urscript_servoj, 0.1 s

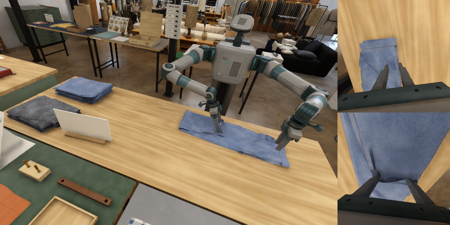R joints 82 27 -97 109 -96 56 -10, 538 39 860, -1 46 -89, -100 -2 0, 100. L joints 85 41 -77 72 -94 104 -59, 695 360 962, -11 0 -99, 99 1 -11, 35. Torso joints 683. Base. Camera 1508 -46 1617, -76 -24 -61, -36 93 8
servoj([1.4331, 0.4770, -1.6865, 1.9053, -1.6743, 0.9699, -0.1715]) # right
rq_move(56) # right
servoj([1.4845, 0.7221, -1.3363, 1.2645, -1.6353, 1.8066, -1.0264]) # left
rq_move(184) # left
set_torso([0.683])
set_base([0.000, 0.000, 0.0000])

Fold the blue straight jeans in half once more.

servoj([1.4488, 0.3977, -1.6861, 1.8696, -1.6849, 1.0011, -0.1192]) # right
set_base([0.000, 0.000, -0.0001])
